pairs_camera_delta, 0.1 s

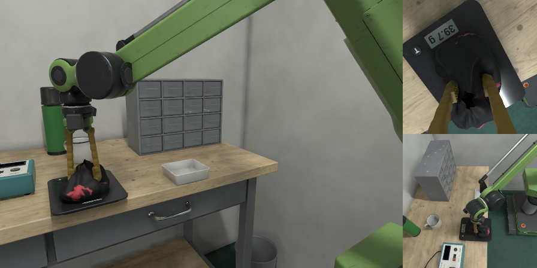R -301 111 643, -1 97 24, 97 -5 23, 41. Camera 1211, 1 -97 -23

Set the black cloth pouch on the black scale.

position x=+0 y=-18 z=-4 rotation rx=-0.3 ry=-0.1 rz=+0.3 grip=+40
